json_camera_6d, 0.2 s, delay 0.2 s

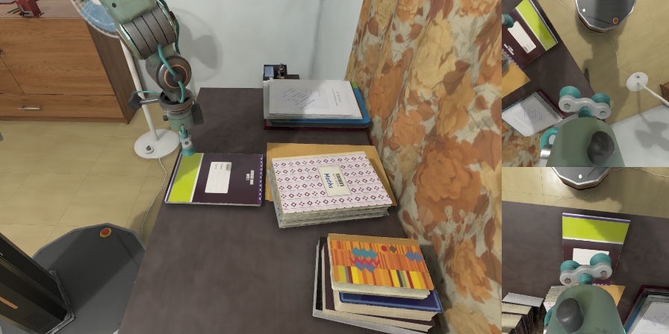R -151 -52 671, 3 70 71, -30 -67 68, 40. L -271 -367 726, 2 70 71, -67 -52 53, 40. Camera 590, -2 -70 -71
{"right": {"position": [-0.151, -0.052, 0.671], "rotation": [-0.954, 0.230, -0.191, -0.298, -0.673, 0.677], "gripper": 0.040}, "left": {"position": [-0.271, -0.367, 0.726], "rotation": [-0.741, 0.488, -0.462, -0.672, -0.520, 0.527], "gripper": 0.040}}

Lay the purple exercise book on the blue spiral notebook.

{"right": {"position": [-0.154, -0.050, 0.670], "rotation": [-0.954, 0.225, -0.196, -0.298, -0.675, 0.675], "gripper": 0.040}, "left": {"position": [-0.270, -0.367, 0.727], "rotation": [-0.741, 0.488, -0.462, -0.672, -0.520, 0.527], "gripper": 0.040}}
